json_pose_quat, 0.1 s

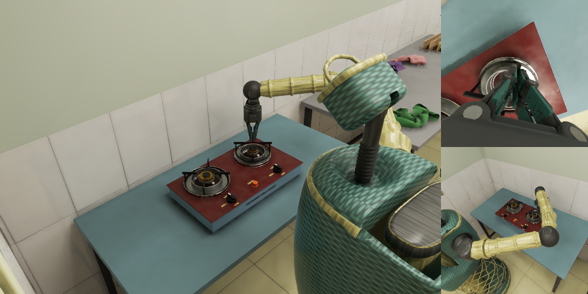R 781 -263 164, 0 0 -100, -66 -75 0, 5. Base. Camera -328 694 1080, 68 -47 -56, -60 -80 -6
{"arm": {"position": [0.781, -0.263, 0.164], "rotation": [0.002, -0.936, 0.351, 0.000], "gripper": 0.005}, "base": [0.000, 0.000, 0.000]}

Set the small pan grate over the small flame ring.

{"arm": {"position": [0.781, -0.263, 0.161], "rotation": [0.003, -0.936, 0.351, 0.002], "gripper": 0.000}}
